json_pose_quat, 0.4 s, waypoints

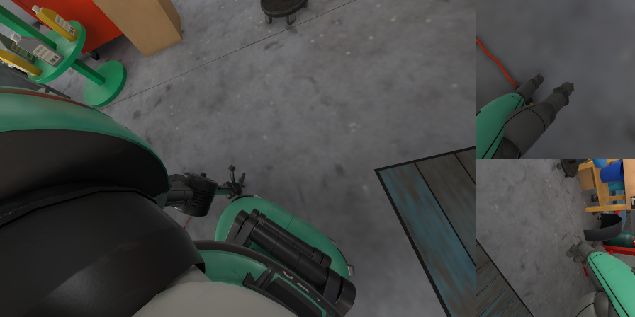R 458 -381 998, 22 -56 -80, 67 68 -30, 96, tips 15 -36 106, 21 130 107, 4 130 108, -13 131 104, -30 124 85. L 263 254 72, 48 -57 -67, 21 -67 71, 48, tips 68 -88 87, 34 -147 92, 6 -156 100, -23 -148 93, -49 -124 82. Base. Head 35 50. Camera 253 44 981, 10 37 -92, 50 -82 -28
{"right": {"position": [0.458, -0.381, 0.998], "rotation": [0.208, 0.319, 0.892, -0.241], "gripper": 0.096, "thumb": [0.015, -0.036, 0.106], "index": [0.021, 0.130, 0.107], "middle": [0.004, 0.130, 0.108], "ring": [-0.013, 0.131, 0.104], "little": [-0.030, 0.124, 0.085]}, "left": {"position": [0.263, 0.254, 0.072], "rotation": [0.358, 0.894, 0.192, 0.192], "gripper": 0.048, "thumb": [0.068, -0.088, 0.087], "index": [0.034, -0.147, 0.092], "middle": [0.006, -0.156, 0.100], "ring": [-0.023, -0.148, 0.093], "little": [-0.049, -0.124, 0.082]}, "base": [0.000, 0.000, 0.000], "head": [0.611, 0.871]}

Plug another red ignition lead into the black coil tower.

{"right": {"position": [0.458, -0.380, 0.999], "thumb": [0.015, -0.037, 0.106], "index": [0.021, 0.129, 0.107], "little": [-0.031, 0.125, 0.083]}, "left": {"position": [0.263, 0.253, 0.074], "rotation": [0.369, 0.888, 0.189, 0.196], "gripper": 0.035, "thumb": [0.061, -0.100, 0.076], "index": [0.028, -0.144, 0.096], "middle": [0.005, -0.154, 0.102], "ring": [-0.019, -0.146, 0.096], "little": [-0.045, -0.125, 0.082]}, "head": [0.609, 0.871]}
